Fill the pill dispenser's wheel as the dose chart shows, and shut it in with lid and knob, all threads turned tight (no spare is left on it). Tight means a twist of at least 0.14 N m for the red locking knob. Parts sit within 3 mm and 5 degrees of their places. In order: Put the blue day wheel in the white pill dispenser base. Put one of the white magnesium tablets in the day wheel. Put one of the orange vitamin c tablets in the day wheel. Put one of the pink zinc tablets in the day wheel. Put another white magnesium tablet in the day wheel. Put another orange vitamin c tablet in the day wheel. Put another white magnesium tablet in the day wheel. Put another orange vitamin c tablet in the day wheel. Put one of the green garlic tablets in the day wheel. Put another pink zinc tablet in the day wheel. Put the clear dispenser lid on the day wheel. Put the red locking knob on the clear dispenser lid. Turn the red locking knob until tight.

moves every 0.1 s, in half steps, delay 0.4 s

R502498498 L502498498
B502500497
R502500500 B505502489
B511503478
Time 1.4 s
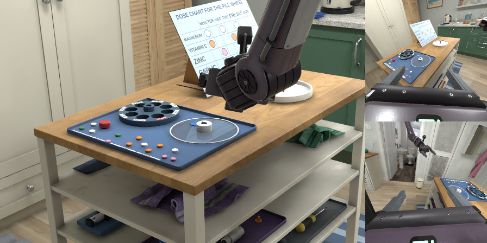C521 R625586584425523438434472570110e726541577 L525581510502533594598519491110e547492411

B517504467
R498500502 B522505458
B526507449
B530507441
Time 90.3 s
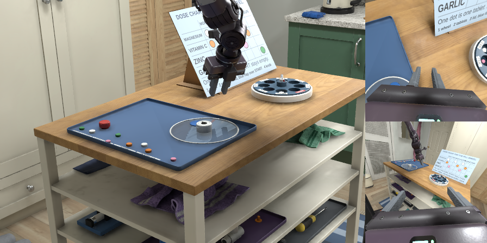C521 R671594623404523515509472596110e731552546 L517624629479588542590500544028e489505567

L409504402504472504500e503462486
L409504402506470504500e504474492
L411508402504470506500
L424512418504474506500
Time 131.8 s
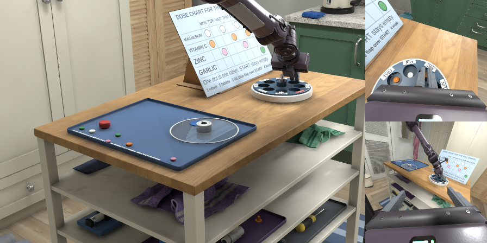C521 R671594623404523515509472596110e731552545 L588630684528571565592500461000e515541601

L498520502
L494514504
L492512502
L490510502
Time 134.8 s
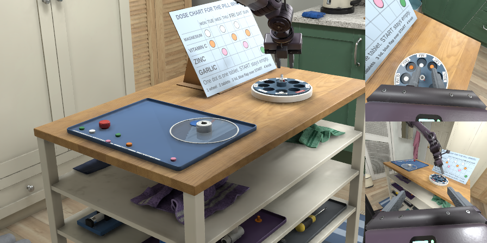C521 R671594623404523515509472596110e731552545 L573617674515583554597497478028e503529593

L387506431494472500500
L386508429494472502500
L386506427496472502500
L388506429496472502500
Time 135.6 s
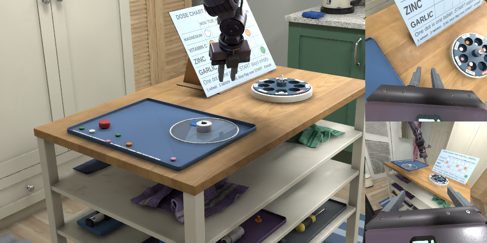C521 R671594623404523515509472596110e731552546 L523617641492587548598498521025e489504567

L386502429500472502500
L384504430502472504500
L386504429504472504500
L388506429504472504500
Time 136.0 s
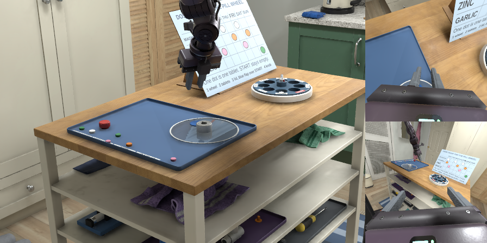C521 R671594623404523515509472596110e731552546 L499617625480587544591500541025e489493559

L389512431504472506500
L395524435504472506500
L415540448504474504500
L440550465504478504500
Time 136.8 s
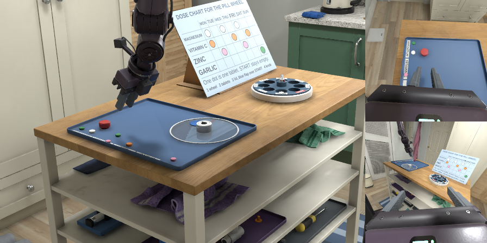C521 R671594623404523515509472596110e731552546 L454622595458583536566501575025e489493559

L498510502
L496510502
L496508502
hold
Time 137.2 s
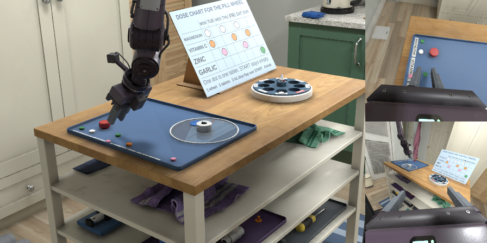C521 R671594623404523515509472596110e731552546 L452628594454582535562501579025e489498561

hold
L496520502
L496538502
L498544502500500500500
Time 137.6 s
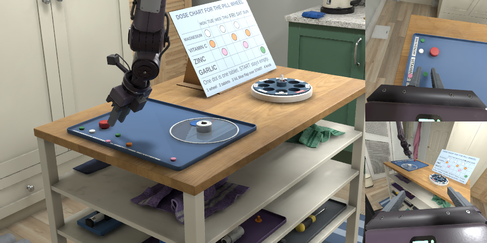C521 R671594623404523515509472596110e731552546 L452629594454582535561500579025e489499562

L496538500
L496524500
hold
hold
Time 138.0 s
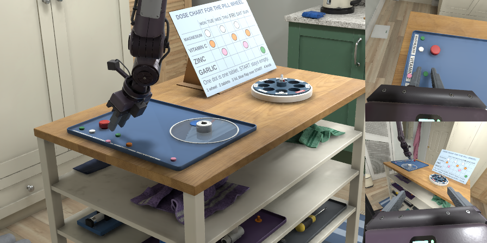C521 R671594623404523515509472596110e731552546 L451634594454582535561500579025e489504564

L498506504500500500486
L498506504
hold
hold
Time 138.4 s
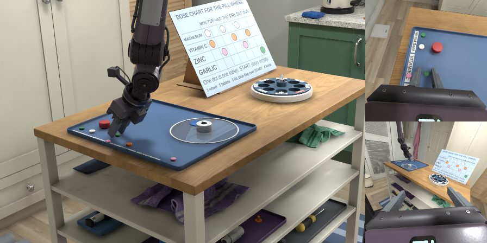C521 R671594623404523515509472596110e731552546 L451637593454582535561500579025e489506565

hold
hold
hold
hold
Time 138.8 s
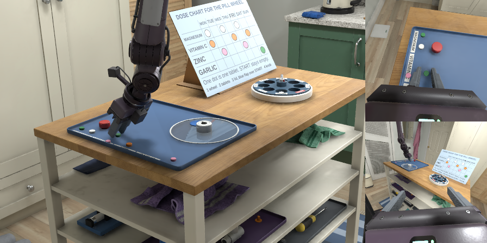C521 R671594623404523515509472596110e731552546 L451637594454581535561500579019e489506565

L496506502500500500496
L498502502500502500505
L500484502500504498500
L502462506498508498500
L517440515494514498500
L539426526492520496500e508404450
L570436545492528494500
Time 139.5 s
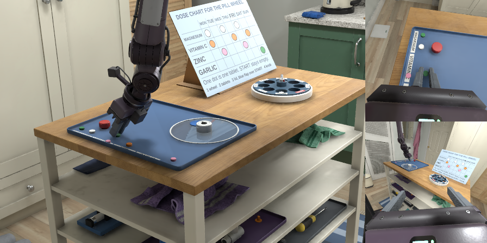C521 R671594623404523515509472596110e731552546 L452636593454581536562500579014e489505564

L597460559492532492500
L607484569490532494500
L612500573492532494500
L614506571494532494500
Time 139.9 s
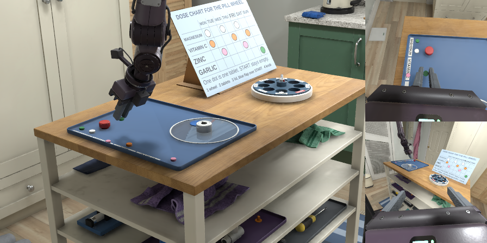C521 R671594623404523515509472596110e731552546 L458621597460584537571502571014e490490556

L613506569496532496500
L614506571498532496500
L614506571498532496500
L614506571498532496500
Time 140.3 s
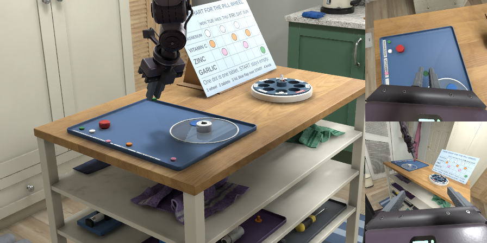C521 R671594623404523515509472596110e731552546 L483617612473588540586503551014e490489557

L614506571498530496500
L614504571500530496500
L614504571502532496500
L614504571502532496500
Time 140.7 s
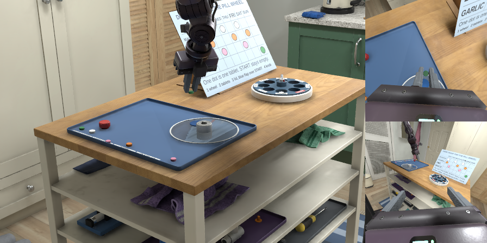C521 R671594623404523515509472596110e731552546 L509617626486589543596502529014e489498562

L614504571504530498500e517556553
L614504571504530498500e525556561
L614504571506532498500e531556561
L613504569506532498500e537556562
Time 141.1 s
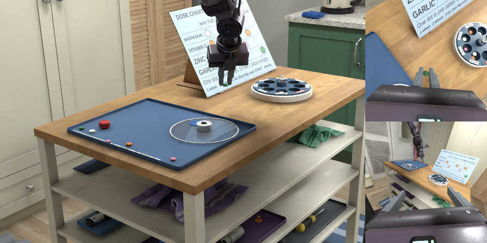C521 R671594623404523515509472596110e731552546 L535617642499589545600499505014e490511572

L613504569508530498500e545552566
L613508569508530498500
L607516565510530498500
L583536550510528498500
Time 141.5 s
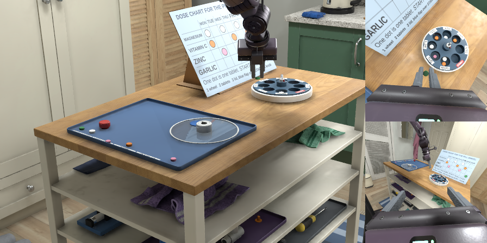C521 R671594623404523515509472596110e731552546 L557617655510588547599498484014e495521582

L554552533510524500500
L525550517506516500500
L506538508504508498500
L498526502502504498500
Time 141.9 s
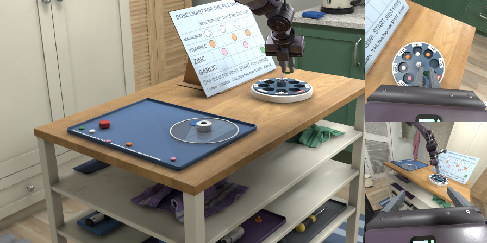C521 R671595623404523515509472596110e731552545 L585620670524584549591499459014e509534599

L498518502
L498512502
hold
hold
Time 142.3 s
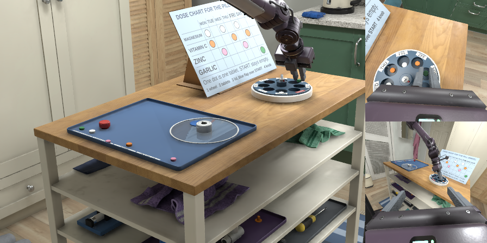C521 R671594623404523515509472596110e731552545 L590628674529582550586500450014e513538601

hold
L498510504500500500509
L500514504
hold
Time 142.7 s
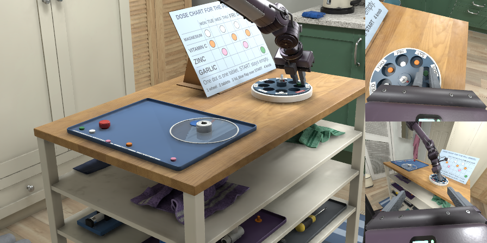C521 R671594623404523515509472596110e731552545 L590630673529582550586500449014e513538601

hold
hold
L498504502500500500510
L498506502500500500504
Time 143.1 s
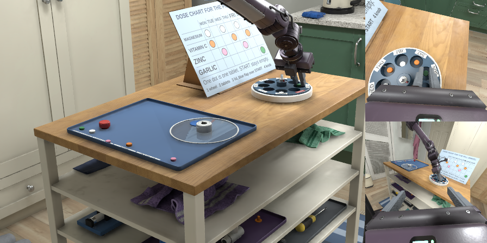C521 R671594623404523515509472596110e731552545 L590631674529582550586500449014e514539601

hold
hold
hold
L498504504500500500510
L498504504500500500508
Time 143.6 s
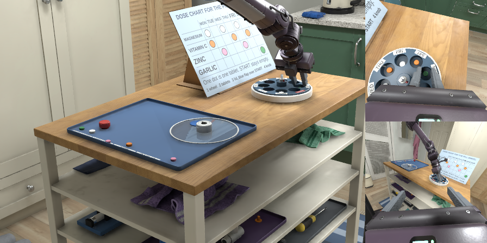C521 R671594623404523515509472596110e731552545 L590631673529582550586500449024e514539601

hold
hold
hold
hold
hold
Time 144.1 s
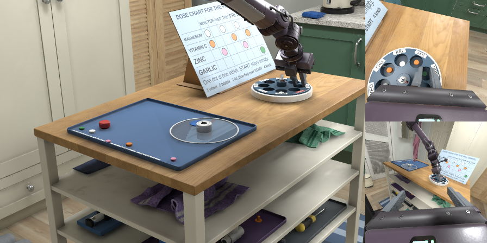C521 R671594623404523515509472596110e731552545 L590631674529582550586501449018e514539601

L498500502506500496486
L498496502514500491500
L496498500517502487500
L496502500517502487500
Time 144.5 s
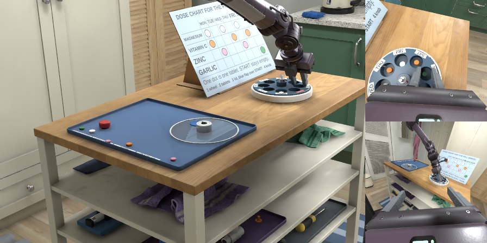C521 R671594623404523515509472596110e731552545 L590631674529582550586501449026e514539601

L498504502512500493500
hold
L500504506502500498500
L498504504500500498488
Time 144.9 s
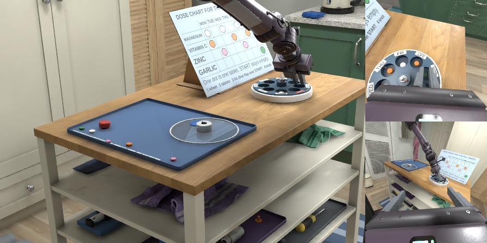C521 R671594623404523515509472596110e731552545 L590630673536573559586500448012e511540597

L498506502500500500500
hold
hold
hold
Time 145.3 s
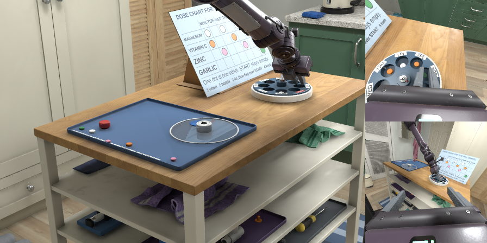C521 R671594624404523515509472596110e731552546 L590630673537571560586499449012e511540596

L498504504
hold
L498510502
L498518502
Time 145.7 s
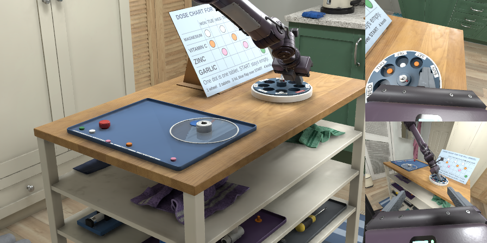C521 R671594623404523515509472596110e731552545 L590630673536571561586500449000e511540596

L498522502
L498520504
L500514502
L502510500
L502510500
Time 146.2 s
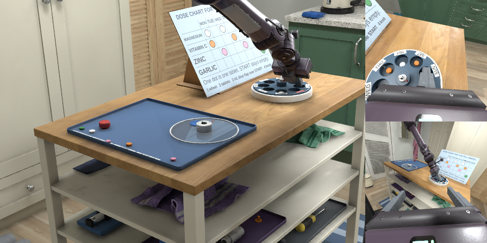C521 R671594623404523515509472596110e731552545 L590632673536571561586500449000e512541596

L502510500
L502510500
L502508500
L500498500
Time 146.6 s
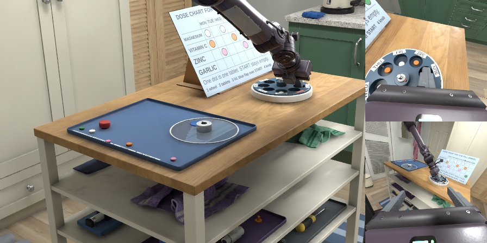C521 R671594623404523515509472596110e731552546 L591633673536570561586500449000e512542596

L498488502496500502500
L496486506488500507500
L494494504481500511527
L496498504484500509500
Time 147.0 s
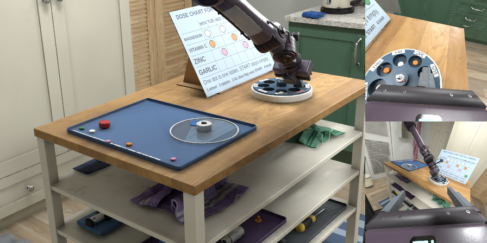C521 R671594623404523515509472596110e731552546 L591632673536571561586500449000e512542596

hold
hold
hold
hold
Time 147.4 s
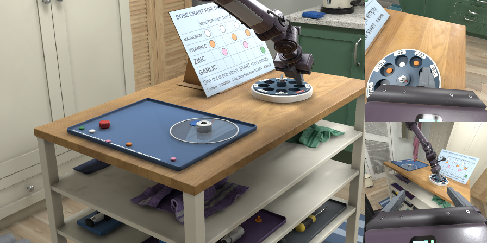C521 R671594623404523515509472596110e731552545 L591629673532578553586500449000e512539599

hold
hold
L490492494498496500500
L479478481494490500497
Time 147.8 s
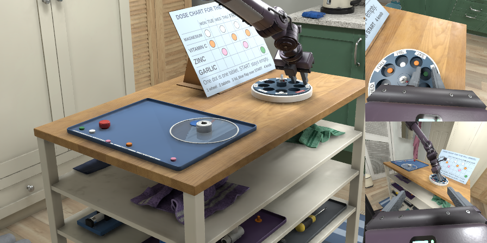C521 R671594623404523515509472596110e731552545 L590629673531579553586500449027e512539599

L458478456492482500500
L439486431490476500500
L424494414488472501500
L415502406488470501500
L413506402488468501500
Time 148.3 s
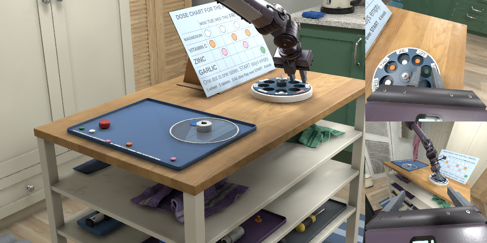C521 R671594624404523515509472596110e731552545 L587626670529580552589499454027e507536595

L415506402490468500500
L415506402490468500500
L413506402492468500500
L413506402494468502500
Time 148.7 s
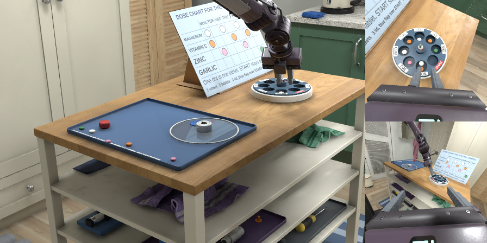C521 R671594623404523515509472596110e731552546 L570624650517585550597496474024e496526582

L413506402494468502500
L413504404496468502500
L413504406498468504500
L413504404498466504500
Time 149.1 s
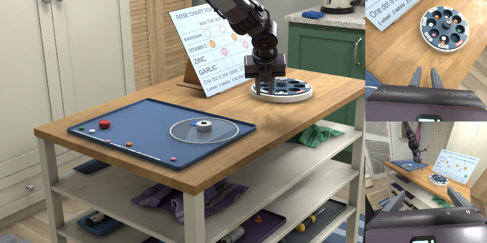C521 R671594623404523515509472596110e731552546 L554624630506588548600496496024e491516573

L413504404498466502500
L413504406500468504500
L411504404502468504500
L413504404504468504500
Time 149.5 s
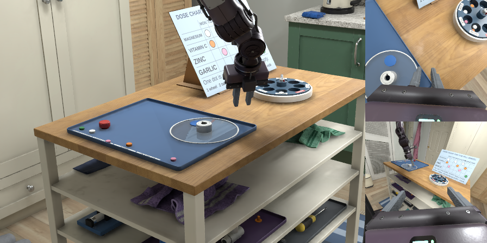C521 R671594623404523515509472596110e731552546 L535624607492589545598498521024e489504565

L413504404504468506500
L415506404504468506500
L417508408506470506500
L428514423506472504500
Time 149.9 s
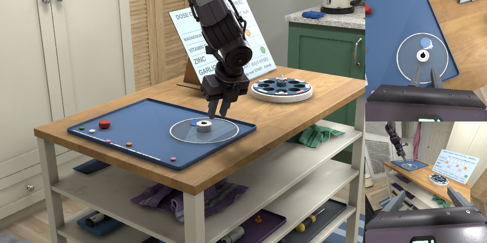C521 R671594623404523515509472596110e731552546 L514624582477589541588500548024e489497563

L443520441504476504500
L464524464504484504500
L481522483502490502500
L490518494500494500500
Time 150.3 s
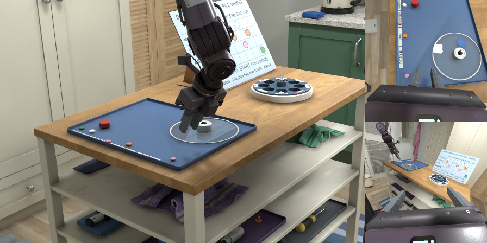C521 R671594623404523515509472596110e731552546 L496624560465586537574501568024e489502562

L494514500
L498512502500500500500
hold
L496506504500500500500
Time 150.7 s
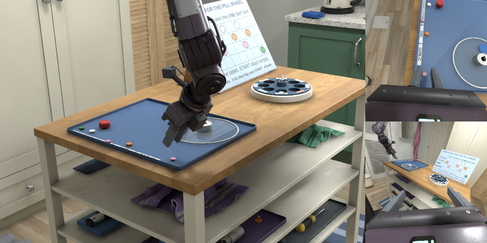C521 R671594623404523515509472596110e731552546 L489628552459584535565500576024e489508562

hold
hold
hold
L500520506
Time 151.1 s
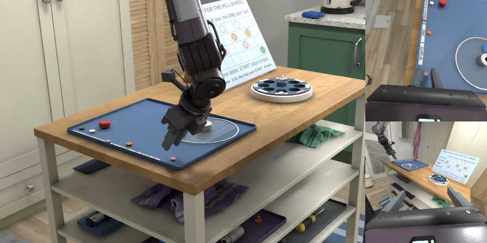C521 R671594623404523515509472596110e731552546 L489629552458584535565500576024e489509562

L500536506
L500542506e510552502
L498536504
L498522506
L498510502
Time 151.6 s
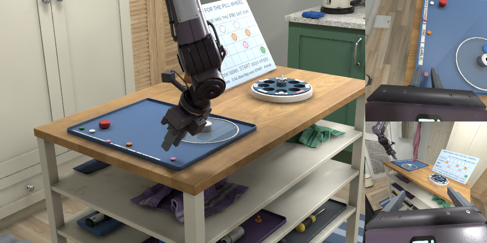C521 R671594623404523515509472596110e731552546 L490632552458584535565500576024e489512562

hold
L498504504500500500486
hold
hold
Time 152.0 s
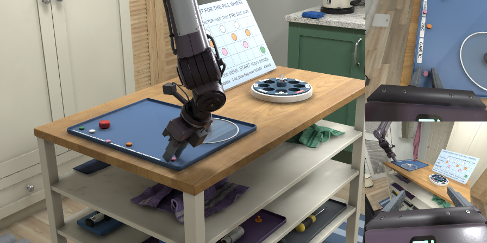C521 R671594623404523515509472596110e731552546 L490637553458584535565500576024e490516562

hold
hold
hold
L498506504500500500497
L498506504500500500497
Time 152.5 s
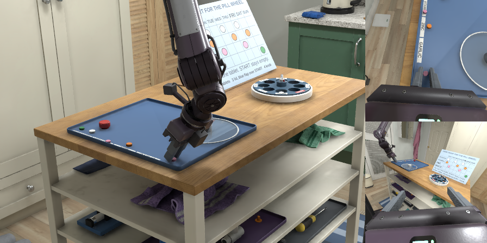C521 R671594623404523515509472596110e731552546 L490637553458584535565500576013e490516562

L498504504500500498506
hold
hold
L496506504
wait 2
L498486504500504500505
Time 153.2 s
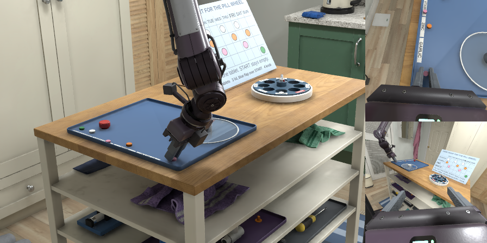C521 R671594623404523515509472596110e731552546 L490637553458584535564500576013e490516562

L500464508498506500500
L509440522496512498500
L520426541496518496500
L537436570496524496500
L555456595494526496500
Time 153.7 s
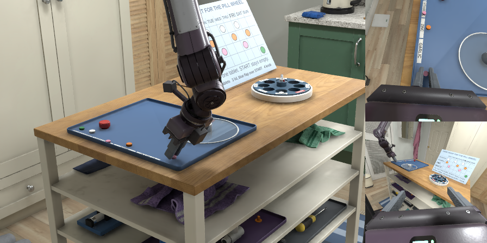C521 R671594623404523515509472596110e731552546 L490633553459584535566501575013e489512562

L563478609494526494500
L566496613496528494500
L566506613496528496500
L568506613496526496500
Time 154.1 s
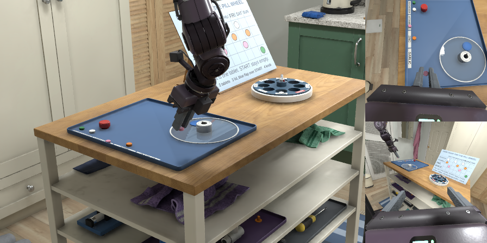C521 R671594623404523515509472596110e731552546 L499618566467586538578502563013e489493561

L568504613496526496500
L568504613498526496500
L568504613498526496500
L568504613498526496500
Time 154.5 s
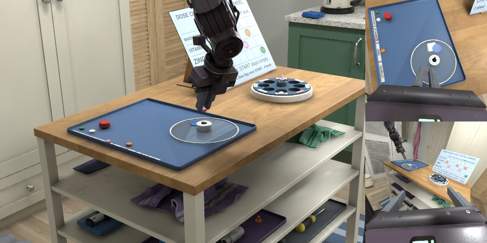C521 R671594623404523515509472596110e731552546 L514617590477588541589502546013e489489561

L567504611498526496500
L567504611500526498500
L565502611502526498500
L565502611502526498500
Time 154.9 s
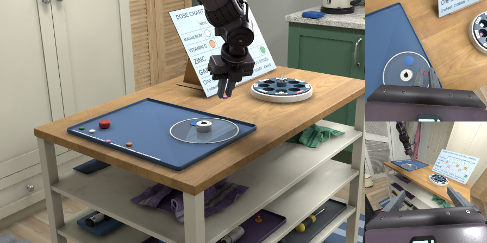C521 R671594623404523515509472596110e731552546 L529617614487589543596501528013e489498563

L565504611502526498500
L567504611502526500500e529562565
L567502611504526500500
L567502611504526498500
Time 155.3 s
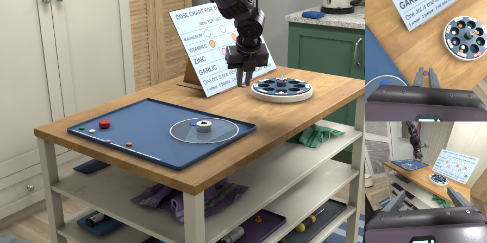C521 R671594623404523515509472596110e731552546 L544617638497589545600499508013e491513572

L565504611506526498500
L565504611506526500500
L565510607506526500500
L561520599508524500500
